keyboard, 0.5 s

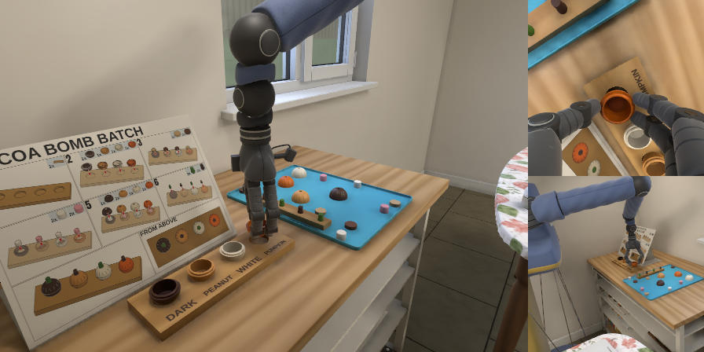R -18 353 621, 0 100 0, 27 0 -96, 42, tips 0 -33 177, 15 32 178, -15 32 178. Base. Camera 415, -1 37 93, 100 1 0

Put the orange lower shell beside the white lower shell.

> d1 f15 z2 thumb 0 -6 1 index 0 5 1 middle 0 5 1
